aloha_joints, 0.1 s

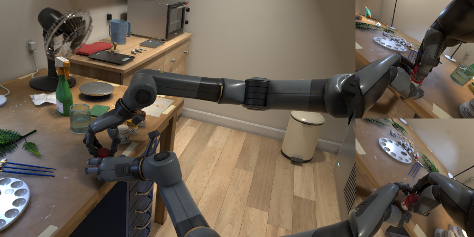R joints 59 38 -44 63 -121 58 -172, 715 -98 65, 1 -1 -100, 93 36 1, 28, tips 16 23 124, 25 66 124, 6 70 124, -14 63 121. L joints 44 5 -60 60 -31 -55 157, 714 -102 24, 67 -56 -49, -67 -74 -6, 54, tips 17 -12 124, 27 -82 125, 6 -82 125, -13 -40 67. Torso joints 535. Camera 294 562 570, 27 -86 -44, -94 -34 9
[0.769, 0.095, -1.046, 1.046, -0.534, -0.956, 2.738, 0.56, 0.017, -0.012, 0.124, 0.027, -0.082, 0.125, 0.006, -0.082, 0.125, -0.013, -0.040, 0.067, 1.032, 0.672, -0.764, 1.106, -2.117, 1.016, -3.006, 0.30, 0.016, 0.023, 0.124, 0.025, 0.066, 0.124, 0.006, 0.070, 0.124, -0.014, 0.063, 0.121, 0.535]

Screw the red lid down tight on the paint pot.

[0.772, 0.093, -1.046, 1.040, -0.532, -0.952, 2.739, 0.57, 0.017, -0.011, 0.124, 0.027, -0.083, 0.125, 0.006, -0.081, 0.125, -0.013, -0.040, 0.067, 1.031, 0.665, -0.769, 1.093, -2.116, 1.016, -3.014, 0.14, 0.020, 0.056, 0.112, 0.024, 0.050, 0.119, 0.006, 0.059, 0.120, -0.014, 0.063, 0.121, 0.535]
